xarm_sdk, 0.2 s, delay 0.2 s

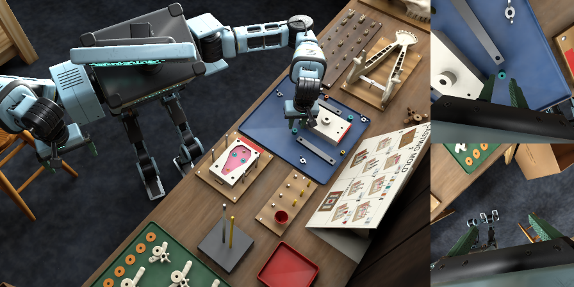R 380 -322 279, 0 0 -100, 0 -100 0, 110. L 461 412 57, -1 0 -100, -44 -90 0, 31. Base. Camera 1021 -187 1201, -47 22 -85, 45 89 -1
right.set_servo_cartesian([380.4, -322.5, 278.8, 180.0, -0.1, 0.0])
right.set_gripper_position(850)
left.set_servo_cartesian([460.7, 411.6, 56.7, -180.0, 0.5, -26.2])
left.set_gripper_position(238)
base.move(0.0, 0.0, 0.0)

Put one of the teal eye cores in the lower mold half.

right.set_servo_cartesian([380.4, -322.5, 278.9, 180.0, -0.1, 0.0])
left.set_servo_cartesian([460.9, 411.7, 35.2, -179.9, 0.5, -26.2])
base.move(-0.1, 0.1, 0.0)
